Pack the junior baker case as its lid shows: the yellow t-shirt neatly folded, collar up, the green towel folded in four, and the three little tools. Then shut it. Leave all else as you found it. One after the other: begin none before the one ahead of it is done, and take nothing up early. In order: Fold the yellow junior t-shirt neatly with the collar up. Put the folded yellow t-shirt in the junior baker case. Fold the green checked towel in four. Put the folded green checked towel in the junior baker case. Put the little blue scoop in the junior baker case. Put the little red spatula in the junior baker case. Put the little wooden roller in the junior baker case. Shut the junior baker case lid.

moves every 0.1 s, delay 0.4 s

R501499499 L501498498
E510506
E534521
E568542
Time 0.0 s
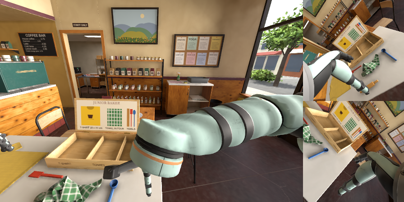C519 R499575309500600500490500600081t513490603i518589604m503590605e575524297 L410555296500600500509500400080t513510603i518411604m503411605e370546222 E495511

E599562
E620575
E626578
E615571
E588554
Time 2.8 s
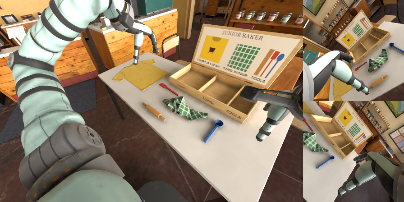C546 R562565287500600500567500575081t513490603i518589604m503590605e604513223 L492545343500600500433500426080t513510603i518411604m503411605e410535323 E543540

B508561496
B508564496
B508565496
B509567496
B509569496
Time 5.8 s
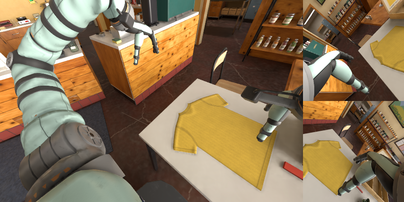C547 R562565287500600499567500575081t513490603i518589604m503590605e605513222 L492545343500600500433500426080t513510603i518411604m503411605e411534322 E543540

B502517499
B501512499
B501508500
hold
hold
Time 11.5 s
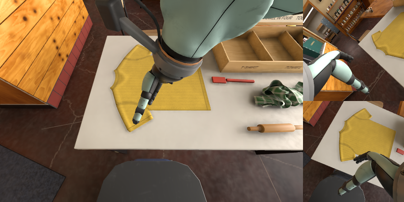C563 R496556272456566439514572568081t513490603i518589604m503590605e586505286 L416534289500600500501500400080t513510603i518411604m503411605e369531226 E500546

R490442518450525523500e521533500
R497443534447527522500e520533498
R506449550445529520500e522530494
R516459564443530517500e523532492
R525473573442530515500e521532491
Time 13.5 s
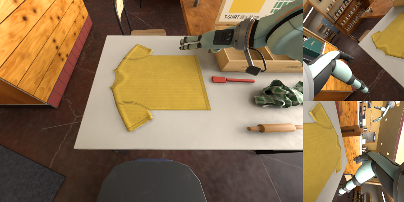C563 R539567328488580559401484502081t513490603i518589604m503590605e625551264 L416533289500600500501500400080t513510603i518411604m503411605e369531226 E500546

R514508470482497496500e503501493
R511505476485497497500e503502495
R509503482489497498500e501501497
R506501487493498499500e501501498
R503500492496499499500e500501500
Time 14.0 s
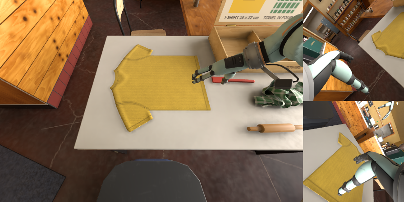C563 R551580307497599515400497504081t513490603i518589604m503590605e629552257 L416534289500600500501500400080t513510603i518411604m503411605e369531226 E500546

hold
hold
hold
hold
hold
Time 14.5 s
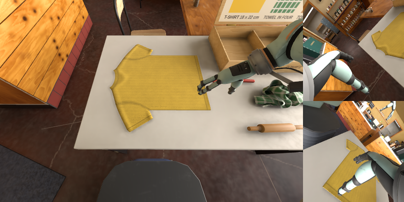C563 R554582300500600500400500500081t513490603i518589604m503590605e630552254 L416534289500600500501500400080t513510603i518411604m503411605e369531226 E500546

R501498498
R501497498
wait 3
L500499499
L500503500499501500500
L501510503499503500500e499508505
L502517506498505499500e498514507
L504523508497508498500e498518508
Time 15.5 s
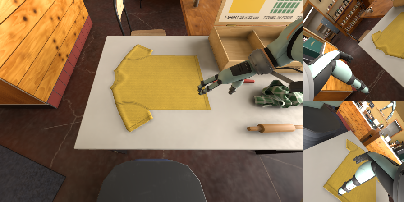C563 R554581299500600500400500500081t513490603i518589604m503590605e630552254 L416534289500600500501500400080t513510603i518411604m503411605e369531226 E500546

L508530510497511497500e498524510
Re499502502 L515536512497515497500e500527515
L523540513497518497500e502529520
L533541512498521497500e505531526
L543542509499525496500e508532529
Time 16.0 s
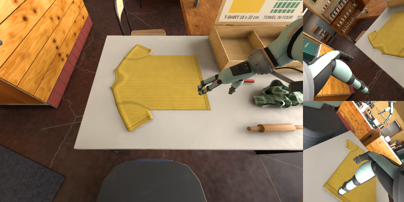C563 R554581299500600500400500500081t513490603i518589604m503590605e630552254 L417541292502600496493496400080t513510603i518411604m503411605e368537229 E500546

L551541505500528496500e512532533
L558538500502531497500e517529537
L563534494503532498500e520525539
L563530487504532498500e523520538
L559526481505531498500e524516535
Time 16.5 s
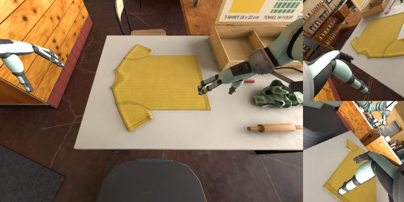C563 R554581299500600500400500500081t513490603i518589604m503590605e630552254 L432564299504599489457492410080t513510603i518411604m503410605e370552240 E500546

L553521477505530498500e523512532
L545517475505527498500e522507528
L535514477504522499500e519504522
L526510480503518499500e516502517
L517506485503513499500e511502511
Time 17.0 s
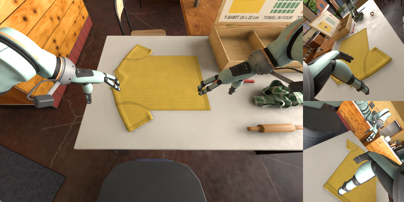C563 R554581299500600500400500500081t513490603i518589604m503590605e630552254 L465584295500600492414497449080t513510603i518411604m503410605e380563261 E500546

L508503491502507499500e506502505
L503500496
hold
hold
hold
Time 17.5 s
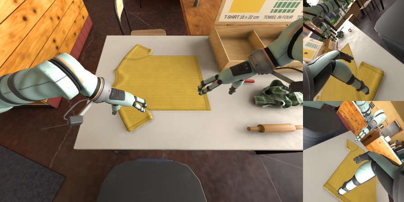C563 R554581299500600500400500500081t513490603i518589604m503590605e630552254 L483591285499600500401499487080t513510603i518411604m503410605e390565273 E500546

hold
hold
L499497498
hold
L499498499
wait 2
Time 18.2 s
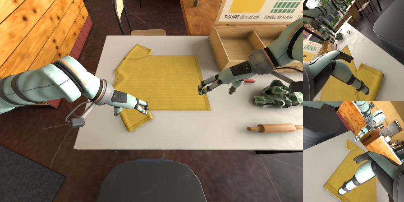C563 R554581299500600500400500500081t513490603i518589604m503590605e630552254 L484591284500600500401500488080t513510603i518411604m503410605e390565273 E500546

R499502499t500503501i500497501m500497500 L500501499t500497501i500503501m500503500
R499506499t500509501i500491501m500491500 L500504498500499500500t500492501i500509501m500509500
R500510499t500512501i500489501m500488500 L500506497t500488501i500511501m500512500
R500513499t500512500i500488500m500488500 L500507497500499500500t500488500i500512500m500512500
R500516499t500511500i500489500m500488500 L500509497500498500500t500489500i500510500m500512500
R500520499t500511500i500489500m500488500 L500511497t500489500i500511500m500512500
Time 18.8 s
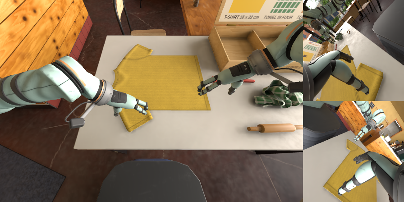C563 R554582299500600500400500500081t513491604i518587605m503588605e630552254 L484592284500600500401500488080t513509604i518413605m503412605e390565273 E500546

R499522499t500503500i500497500m500495500 L500513497500498500500t500497500i500503500m500505500
R499523498t500509500i500496500m500498500 L500514496500497500500t500491500i500504500m500502500
R500522498t500501500m500498500 L499514496t500499500m500502500
R500520499t500504500i500495500m500495500 L500512497501498500500t500496500i500505500m500505500
R500517499t500504499m500497499 L500510497500498501500t500497500i500503500m500502500
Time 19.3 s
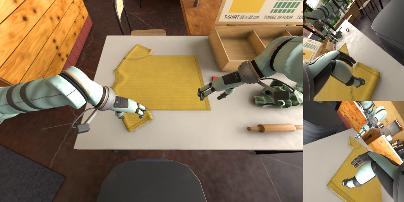C563 R554592299500600500400500500047t513509605i518569606m503569605e630557253 L484598283500600500401500485047t513491605i518431606m504431605e390569271 E500546

R500514499t501517497i500489498m500494499 L499508497500499501500t501484497i500510498m500505499
R499511500t500501500i500498500m500499500 L499507498500499500500t500500499i500501500m500501500
R499507499t500497501i500502500 L500504498t500502500i500499500m500501500
R500503499 L500501499
Ri500502500 L500500499
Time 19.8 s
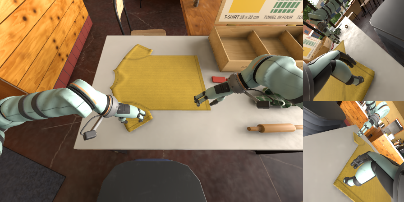C563 R554604299500600500400500500037t513515604i518564606m504565605e629565251 L484605281499600500402499481038t513486605i518435606m504435605e390574268 E500546

hold
hold
hold
hold
hold
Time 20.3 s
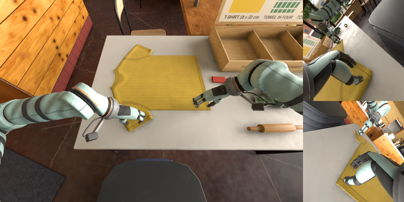C563 R554607299500600500400500500036t513515605i518564605m504564605e629567250 L484607281500600500402500481036t513485604i518436605m504436605e390576267 E500546

R499500499 L500500499
L499501499
R500499499 L499501499
R500499499 L500500499
R500500499 L500501499
R500500499 L500501499
L500501499
R500499499
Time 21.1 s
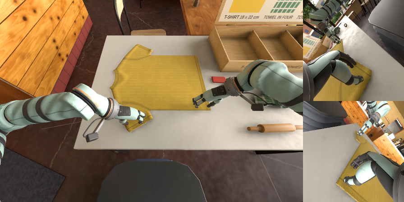C563 R554608299500600500400500500036t513515605i518564605m504564605e629568250 L484608281500600500402500481036t513485604i518436605m504436605e390577267 E500546

R499500499 L500500499
R499500499 L500501499
L499501499
R500499499 L499501499
R500500499 L500501499
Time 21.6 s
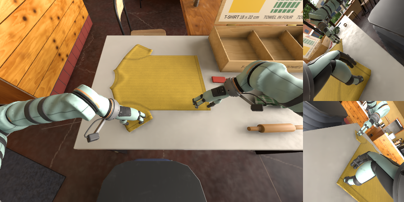C563 R554608299500600500400500500036t513515605i518564605m504564605e629568250 L484609281500600500402500481036t513485604i518436605m504436605e390577266 E500546

R500500499 L500501499
R500500499 L500501499
R500500499
hold
hold
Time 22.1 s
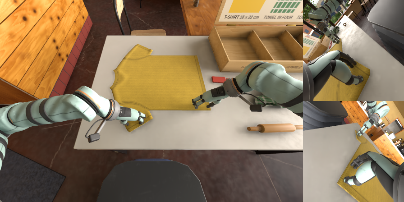C563 R554609299500600500400500500036t513515605i518564605m504564605e629568250 L484611281500600500402500481036t513485604i518436605m504436605e390578266 E500546

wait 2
R499500499 L499500499
L499501499
R500500499
Lm500499501
Lt499500501
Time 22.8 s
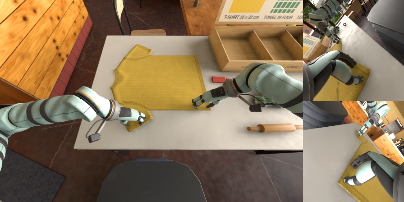C563 R554610299500600500400500500036t513515605i518564605m504564605e629569250 L484611281500600500402500481036t513485604i518437605m504437605e390579265 E500546

R500500500
hold
R499500499
hold
Lt500500499
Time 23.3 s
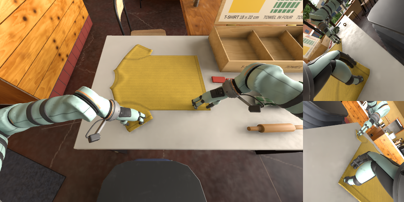C563 R554610299500600500400500500036t513515605i518564605m504564605e628569250 L484611281500600500402500481036t513485605i518436605m504437605e390579265 E500546

R500500499
hold
R500500499t500500499
hold
R500501500 Li501500501
Rm500500501
hold
Lt500501500
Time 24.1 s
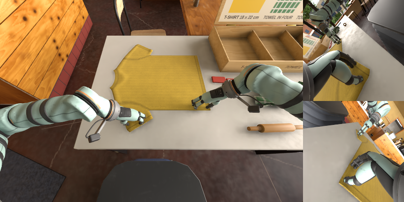C563 R554611299500600500400500500036t513515604i518564605m504564605e628570250 L484611281500600500402500481036t513485604i518436605m503436605e390579265 E500546

R500501499
Rt500501501 Lt500500501
Li500500499
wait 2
Lt500500499
Rt500506500i500495500m500495500 Lt500494499i500504500m500505500
R500501499499500500500
Ri500495500m500495500 Li500504500m500505500
R500500500t500506500i500495500m500495500 Lt500496500i500504500m500505500
Rt500506500i500495500m500495500 Li500504500m500505500
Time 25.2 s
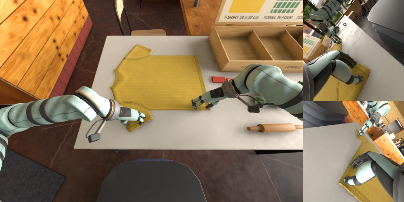C563 R554611300500600500400500500036t513515605i518563605m504563605e628570250 L484611281500600500402500481035t513485605i518437605m503436605e390579266 E500546

Rt500506500i500495500m500495500 Lt500497500i500504500m500505500
R500501499t500505500i500495500m500495500 Lt500497500i500504500m500505500
Rt500506500i500495500m500495500 Lt500496500i500504500m500505500
Rt500506500i500495500m500495500 Li500503500m500505500
R500500499t501507500i500494500m500495500 Lt500496500i500503500m500505500
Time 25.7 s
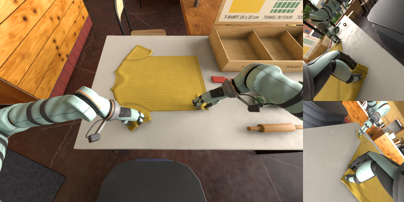C563 R554611300500600500400500500020t512523605i518555605m504556605e628570251 L484611281500600500402500481022t513478604i518443605m504444605e390579265 E500546

Rt501507500i500494500m500495500 Lt500496500i500503500m500505500
Rt501508499i500493499m500494499 Lt500496500i500503501m500505500
Rt500508499i500493499m500494499 Lt500496500i500503501m500505500
Rt500508499i500493499m500494500 Lt500496500i500504500m500501500
Rt500503499i500495499m500494500 Lt500495500i500506500m500499500
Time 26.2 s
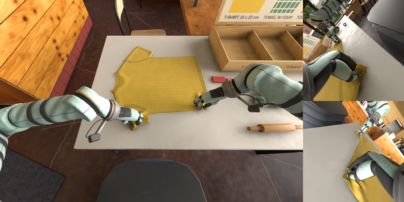C563 R554611299500600500400500500007t512530605i518549606m504550606e628569250 L484611281500600500402500481012t513474604i518449605m504450605e390579266 E500546

Rt501515495i499489496m500495497 Lt500495500
Rt503528489i498482493m501491495 Lt500494500i500506499
Rt504537482i497478488m501488493 L500501500t500493499i500507498
Ri497478489 Lt500494499i500504499m500501499
Lt501485495i499510496m500506498
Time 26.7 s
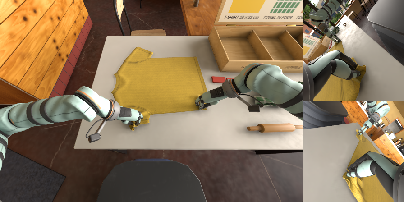C563 R554611299500600500400500500002t512531606i518545606m503545607e628569251 L484611281500600500402500481004t513470605i518454606m503451606e390579266 E500546

L499500499t502474488i497517492m500510496
Lt504467483i497522489m501512495
Rt504536482 L500501499
Lt505470484
hold
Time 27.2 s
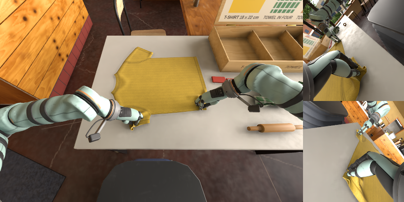C563 R554611299500600500400500500000t513533606i518545606m504546606e628569250 L484611281500600500402500481001t513468606i519456606m503452605e390579266 E500546

Lm499510495
hold
L500501500
hold
L499501500
hold
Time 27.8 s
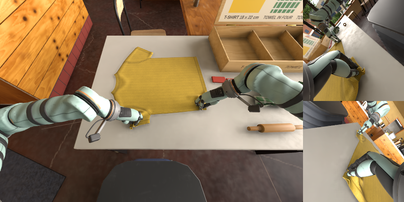C563 R554611299500600500400500500000t513533606i519545606m504546606e628569250 L484611281500600500402500481000t510465605i518456606m504453605e390579266 E500546

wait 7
R500500499
hold
hold
hold
R500500500 L499500500
L499499500
R500499500499500500500 L499498501500499500500
R500498500 L499497501
R500498500 L500496500499500500500
R500497499499500499500 L500495500
R500497499 L499495500
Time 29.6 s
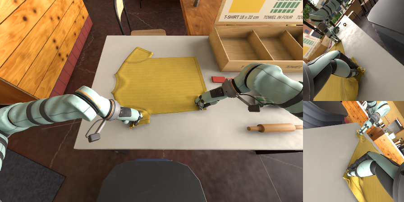C563 R554611299500600499400500500000t513533606i519545606m504546606e628569250 L484611281500600500402500481000t510465604i518457606m503453605e390578266 E500546

R500497500499500500500 L499494500499500500500
R500496500 L500494501
R500496500498500500500 L500494502499500500500
R500496501 L499493502
R500496501499500500500 L499493503499499500500
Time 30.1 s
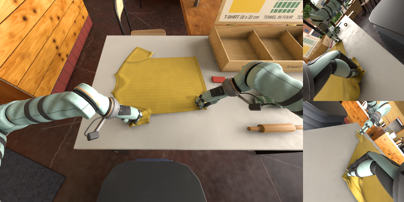C563 R554610299500600497400500500000t513533606i519545606m504546606e628569251 L484609282500600498402500480000t510465604i518457606m503453605e390577266 E500546

R500496501498501500500 L499492503
R500495501498501500500 L499492503499500500500
R499495501498500500500 L500491503498500500500
R499495501498500500500 L500491504
R500495502498500500500 L499491505498500500500
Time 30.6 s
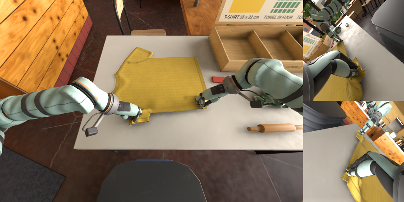C563 R554608300500600494400500500000t513533606i519545606m504546606e628568253 L484606283500600496402499480000t510465604i518457606m503453605e390574268 E500546

R500494502498500500500 L499490505
R500494502497500500500 L499489506498500500500
R500494503497500500500 L499488507498500500500
R500494504498500500500 L500488508498500500500
R499493504498500500500 L500488509498500500500
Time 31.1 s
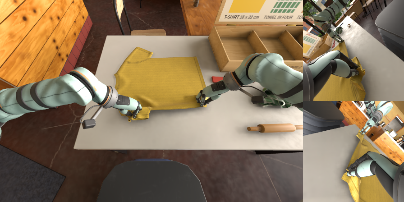C563 R554606301500600490400500501000t513533606i519545606m504546606e627567255 L483601286500600493402498480000t510465604i518457606m503453605e390570271 E500546

R499493504497500500500 L499488510497500500500
R500494504497500500500 L499489511
R500495504498500500500 L499490510498500500500
R499495504498500500500 L499490510498500500500
R499495504498500500500 L499492510498500500500
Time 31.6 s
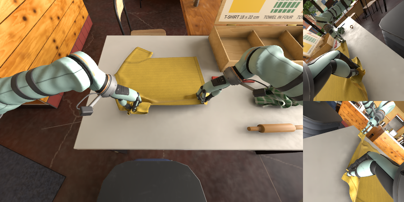C563 R554603304500599485400500501000t513533606i519545606m504546606e626565258 L483595291500599489402497480000t510465604i518457606m503453605e391566274 E500546

R500496504498500500500 L499493509498500500500
R500497504498500499500 L499494508498500500500
R500497503498500500500 L500495508498500500500
R500496503498500500500 L500495508498499500500
R500497503498500500500 L499495508498499500500
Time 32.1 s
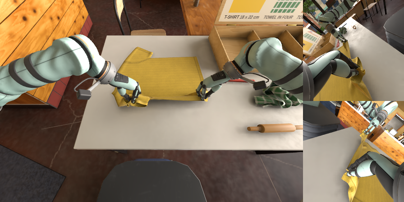C563 R554601306500598480400500501000t513533606i519545606m504546606e624564262 L483591297500599484402496480000t510465604i518457606m503453605e393562276 E500546

R499497503498500500500 L499496507
R499497503498500500500 L499496506499500500500
R500498502 L499496506
R500498502499500500500 L499497506499500500500
R500498502 L499497505
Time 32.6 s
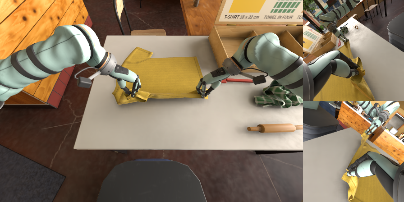C563 R554600308500597476400500501000t513533606i519545606m504546606e622564264 L483589302500598480402496480000t510465604i518457606m503453605e394560278 E500546

R500498502499500500500 L499498504499500500500
R500498501 L500498504
R500498501499500500500 L500498504499500500500
R500498501 L499498503
R499498501499500500500 L499498503
